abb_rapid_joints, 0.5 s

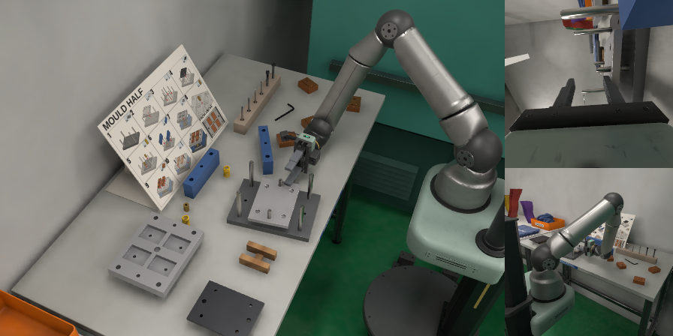R joints 27 51 26 118 78 72 -73, 485 187 947, 6 100 -1, 0 -1 -100, 50. Torso joints 508. Base. Camera 158 1128 1991, 30 -63 -72, -91 -42 0
MoveAbsJ [26.8,51.4,25.8,117.9,78.4,72.1,-73.2], vmax, fine, tool0;
g_MoveTo 50.0;
Set_torso [508.2];
Set_base [0.0,0.0,0.0];

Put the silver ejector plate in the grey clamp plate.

MoveAbsJ [26.3,54.5,25.1,116.8,78.0,71.6,-75.2], vmax, fine, tool0;
